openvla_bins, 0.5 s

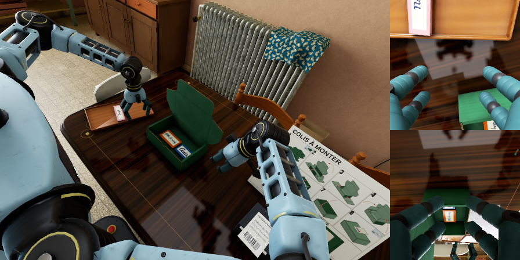R 84 98 649, -40 37 84, -72 45 -54, 25, tips 19 -21 131, 19 20 131, -19 21 131, -19 -21 131. L -259 -78 889, -12 68 72, 85 -31 43, 65, tips 19 41 131, 19 -40 131, -19 -41 131, -19 40 131. Base. Camera 715, 13 -68 -72

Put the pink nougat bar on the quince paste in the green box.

128 128 128 128 128 128 59 128 128 128 128 128 128 128 128 128 128 128 128 63 96 157 126 138 139 150 128 128 128 128 128 128 128 128 128 128 128 128 128 128 128
